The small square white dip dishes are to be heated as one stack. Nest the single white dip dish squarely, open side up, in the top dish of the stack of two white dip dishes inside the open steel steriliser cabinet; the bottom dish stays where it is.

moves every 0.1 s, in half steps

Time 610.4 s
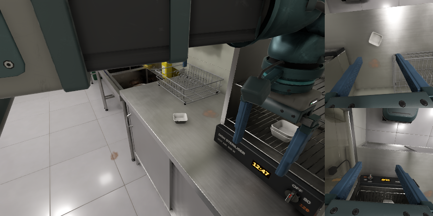C533 R547568303500600500450500587080e523506295 L518569446500600500449500586080e499506429

R497498499 L497496499
R490498515502502499500 L488496503502496499500
R478496538502504496500 L471496510502492496500
R465496564501506495500 L450496517503488494500
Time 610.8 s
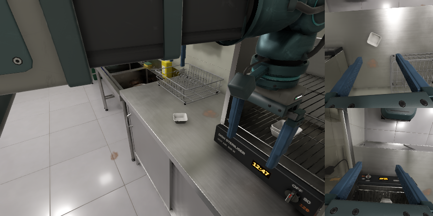C533 R544569309502600501452500588080e521506298 L514569448501600501445500584080e496506429

R456496583503508494500 L433496525505484493500
R454496592505508493500 L431496528507482492500
R453496594505508493500 L431494528507482492500
R451496595505510493500 L429494529507482492500
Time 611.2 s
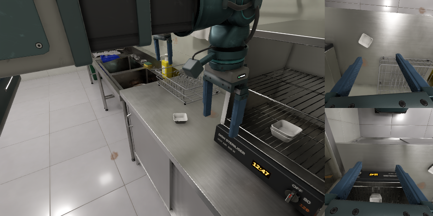C533 R536568328507600503457501590080e510506313 L501568454507600506436500576080e480506431

R450496594505510493500 L430494531506482494500
R453494594507508492500 L430494531506482494500
R455494593507508492500 L430494531508482493500
R454494592504510491500 L429494529508482493500
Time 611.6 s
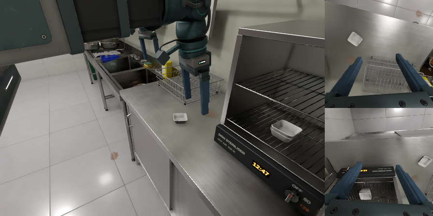C533 R524568352515599505465500594080e498506329 L483568462511599513424500565080e463506433

R451494591502510492500 L431494528507484496500
R452494593505508493500 L431494528507484496500
R452494593505508493500 L430492531509484495500
R453492590504510491500 L429492529509484495500
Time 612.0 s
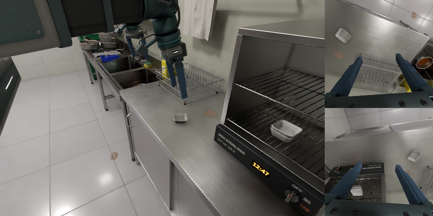C533 R514567373522597506471501596080e487506346 L468567469513597519417500555080e449506434

R451492591504510491500 L427492530507484496500
R449492592504508491500 L427492530507484496500
R451492591504508491500 L429492529508484498500
R452492588502510492500 L431492528508484498500
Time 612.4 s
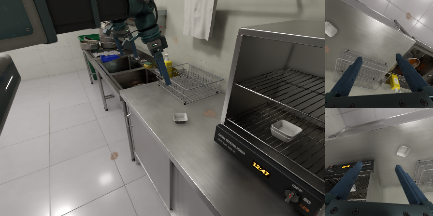C533 R504566392529596506478501597080e475506365 L454566475513596525411500546080e435506436

R452492588502510492500 L431490528508484498500
R451490591504510491500 L428490528508486498500
R448490590504510491500 L426490529508486498500
R449490587502510492500 L428490528508484498500
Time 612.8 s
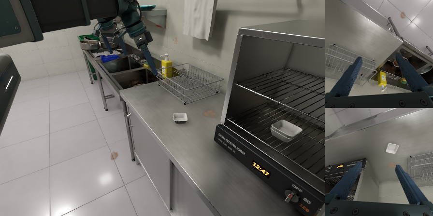C533 R493564412536593505486500599080e463506385 L438565482512594532407500536080e423506438

R450490589502510492500 L428490528508484498500
R450488589501508490500 L429490525508486498500
R448488586501508490500 L429490525508486498500
R455488574502508492500 L438490520506488499500
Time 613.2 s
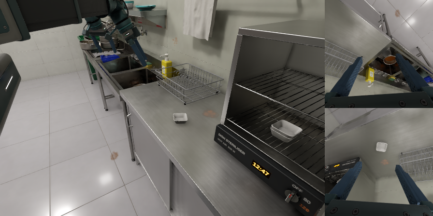C533 R481562435543590502494500600080e450506407 L420563490510592539403501523080e410506440

R467490554501506495500 L453490515506490499500
R480492530501504497500 L472492507
R492494509 L489494502
R499496498
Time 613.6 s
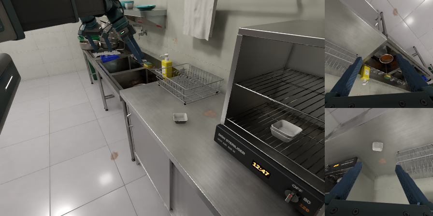C533 R477562442546589501497500600080e445505416 L415563492509591541402501520080e406505441

hold
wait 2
L500496496
L500496493
hold
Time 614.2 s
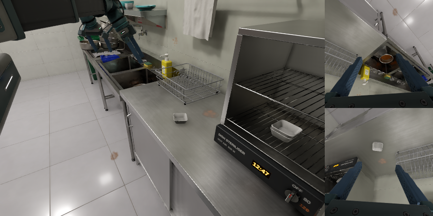C533 R478562442545589501496500600080e445505415 L416563491509591541402500520080e406505440

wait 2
R499498498 L498498497
R499504498e498508501 L498504497e500508500
R498514497e498518501 L501512497e502518499
R500522496e497526499 L501522497e502526499
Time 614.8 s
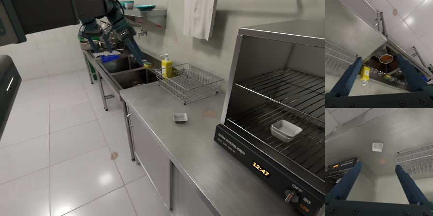C533 R477563442545589501496500600080e445507416 L416564491509591541402500520080e406507440

R501530497e498534501 L499530498e500534500
R501538497e501538502 L499538498e501538502
R500546496e503542501 L500546496e502542503
R498550497e504544500 L500550496e501544506
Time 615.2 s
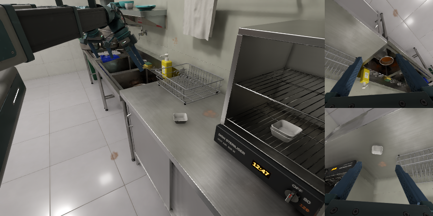C533 R478572441545589501496500600080e445516415 L416573491509591541402500520080e406516440

R499550498e504542502 L499548498e501542506
R501548497e501542502 L499548498e502542503
R501550497e501542502 L500550496e502542503
R498548497e500542500 L500548496504500500500e501542502
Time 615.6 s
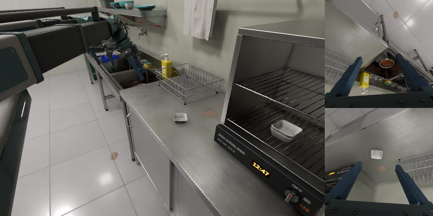C533 R478581442544590501496500600080e446526416 L416582491509591540402500520080e406526441

R498546497e498542501 L499546498e500542500
R498548497e498544501 L499548498e501544502
R499548498e501542502 L500548496e499542503
R501546497e501542502 L500548496e501542502
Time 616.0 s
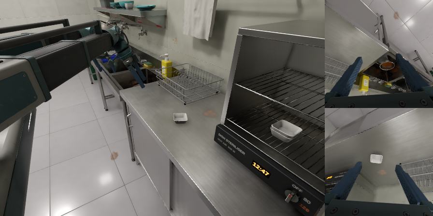C533 R477593442544590501496500600080e446536416 L415594491508591540402500520080e406536441

R501546497e500542500 L501548497e499542503
R499546498e498542501 L499548498e499542503
R499550498e501544502 L499550498e499544503
R500548496e500542500 L498548497e499542503
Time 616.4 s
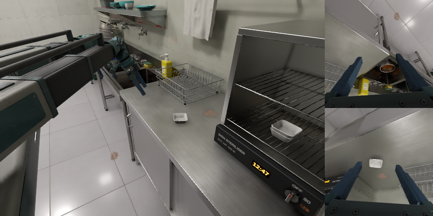C533 R477603442544590501496500600080e446546416 L415604491508591540402500520080e406546441

R500548496e500542500 L500548496e501542502
R499548498e500542500 L501548497e501542502
R499548498e499542503 L499548498e499542503
R499548498e500542500 L499548498e499542503
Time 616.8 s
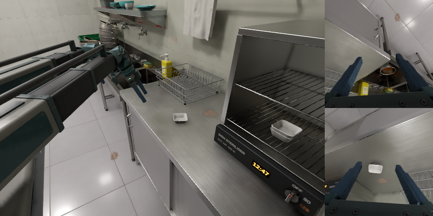C533 R478613442544590501496500600080e446556416 L415614491508591540402500520080e406556441

R498546497e498542501 L501548497e501542502
R501546497e500542500 L501548497e501542502
R501544497e498542501 L498544497e500542500
R501538497e494542501 L498538497e497542495
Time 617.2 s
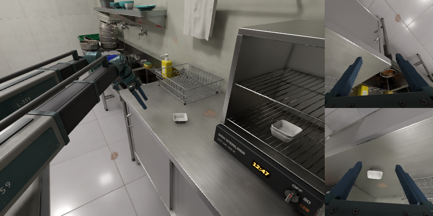C533 R478623442544590501496500600080e446566416 L415623491508591540402500520080e406566441

R498526497e493534500 L499526498e500534496
R499514498e496518500 L499514498e500518500
hold
hold
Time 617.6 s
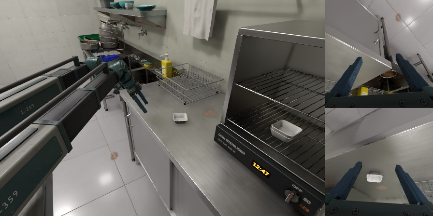C533 R477627442545589501496500600080e445571416 L415628491509591541402500520080e406571440

L501496497
hold
hold
R519486496501500490500
R540474498501502478500
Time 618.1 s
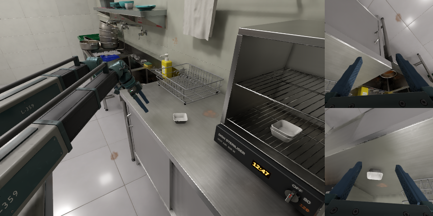C533 R481625441550586502497500600080e445571415 L416628491509591541402500520080e406571440

R555462498502502471500
R563452498502500464500
R564444495501500462500
R560438495501502462500
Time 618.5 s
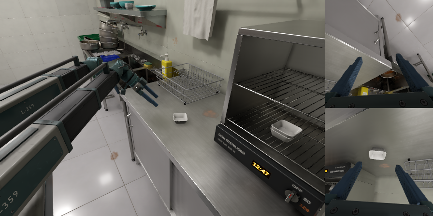C533 R494616441571571502497500600080e446571415 L416628491509591541402500520080e406571440

R556434497503502461500
R552430498503502461500
R548426495500502461500
R541426495501500462500
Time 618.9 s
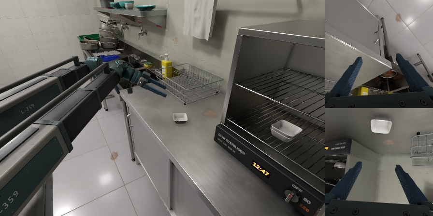C533 R506601441588547501499500600080e446571415 L416628491509591541402500520080e406571440

R529436495501500469500
R520452495501500478500
R510470497500500488500
R502488496500500496500
